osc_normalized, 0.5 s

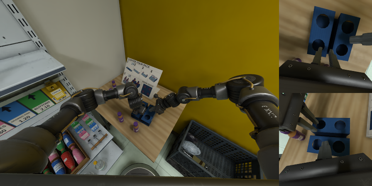R 534 -81 103, 13 60 -79, 98 -21 0, 0. L 522 9 92, 24 -12 -96, -51 -86 -2, 23. Base. Head 1 47. Camera 129 1 731, 68 1 -73, 2 -100 0

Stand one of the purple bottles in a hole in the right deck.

[-0.001, 0.003, 0.004, 0.000, 0.000, 0.000, 1.00, -0.004, 0.002, 0.012, 0.000, 0.000, 0.000, 0.58, 0.000, 0.000, 0.000, 0.000, 0.000]
